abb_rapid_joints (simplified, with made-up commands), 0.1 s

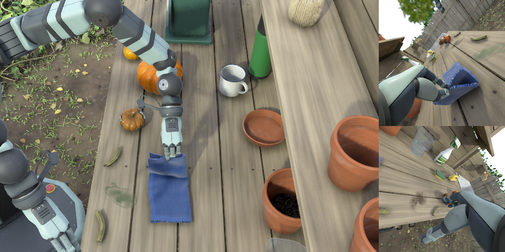R joints 125 2 62 81 62 -2 -10, 580 2 1072, 0 0 -100, 100 0 0, 81, tips 13 -10 103, 18 89 104, 3 90 105, -11 90 102. L joints 128 30 -30 89 -58 -10 -56, 533 362 966, 19 -14 -97, -75 61 -24, 0, tips 11 -30 105, 15 -42 105, 5 -37 53, -9 -36 47. Torso joints 758. Camera 1013 -95 1909, -43 47 -77, 71 71 5
T_ROB_R: MoveAbsJ [125.0,2.3,62.3,81.4,62.2,-2.0,-9.9], v10, fine, tool0;
T_ROB_R: g_MoveTo 80.6;
T_ROB_R: Set_thumb [12.5,-10.3,103.3];
T_ROB_R: Set_index [17.8,89.0,104.3];
T_ROB_R: Set_middle [3.3,89.6,105.3];
T_ROB_R: Set_ring [-10.6,89.9,102.2];
T_ROB_L: MoveAbsJ [128.3,30.0,-29.8,89.5,-57.6,-10.0,-56.1], v10, fine, tool0;
T_ROB_L: g_MoveTo 0.0;
T_ROB_L: Set_thumb [11.0,-30.5,104.6];
T_ROB_L: Set_index [14.7,-42.2,105.3];
T_ROB_L: Set_middle [5.5,-37.4,53.1];
T_ROB_L: Set_ring [-8.6,-36.2,46.5];
Set_torso [757.6];

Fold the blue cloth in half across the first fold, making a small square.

T_ROB_R: MoveAbsJ [125.0,2.3,62.3,81.3,62.2,-2.0,-10.0], v10, fine, tool0;
T_ROB_L: MoveAbsJ [124.8,38.0,-29.7,88.9,-63.8,-9.2,-63.1], v400, fine, tool0;
T_ROB_L: Set_thumb [13.7,-47.4,98.6];
T_ROB_L: Set_index [16.9,-26.2,98.5];
T_ROB_L: Set_middle [5.5,-37.5,53.3];
